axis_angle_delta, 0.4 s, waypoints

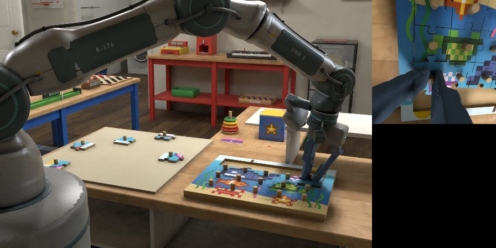R 604 -408 38, 1 16 -99, 8 98 16, 9. Base. Camera -434 -660 461, 83 49 -27, 50 -86 0

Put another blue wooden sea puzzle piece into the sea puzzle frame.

position: 0.0 0.1 -0.4; gripper: 0.0
base: 0.0 0.0 0.0
